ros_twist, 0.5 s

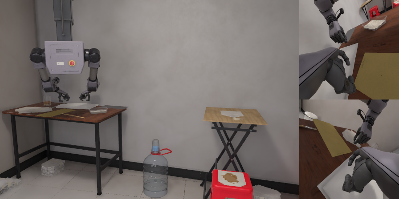R 553 -109 831, 0 9 -100, 13 99 9, 15, tips 16 25 108, 23 67 109, 5 43 74, -11 40 65, -27 38 59. L 560 95 832, 0 -8 -100, -15 99 -8, 19, tips 16 -23 108, 23 -70 109, 5 -43 74, -11 -40 66, -27 -37 59. Base. Camera -2099 -218 1279, 96 -22 -17, -22 -98 0

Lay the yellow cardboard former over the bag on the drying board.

right_twist: {linear: {x: 0.000, y: 0.000, z: 0.000}, angular: {x: 0.00, y: 0.00, z: 0.00}}
right_gripper: {position: 0.020}
right_thumb: {thumb_x: 0.000, thumb_y: 0.000, thumb_z: 0.000}
right_index: {index_x: 0.000, index_y: 0.000, index_z: 0.000}
right_middle: {middle_x: 0.000, middle_y: 0.000, middle_z: 0.000}
right_ring: {ring_x: 0.000, ring_y: 0.000, ring_z: 0.000}
right_little: {little_x: 0.000, little_y: 0.000, little_z: 0.000}
left_twist: {linear: {x: 0.000, y: 0.000, z: 0.000}, angular: {x: 0.00, y: 0.00, z: 0.00}}
left_gripper: {position: 0.019}
left_thumb: {thumb_x: 0.000, thumb_y: 0.000, thumb_z: 0.000}
left_index: {index_x: 0.000, index_y: 0.000, index_z: 0.000}
left_middle: {middle_x: 0.000, middle_y: 0.000, middle_z: 0.000}
left_ring: {ring_x: 0.000, ring_y: 0.000, ring_z: 0.000}
left_little: {little_x: 0.000, little_y: 0.000, little_z: 0.000}
cmd_vel: {linear: {x: -0.051, y: 0.298}, angular: {z: -0.446}}
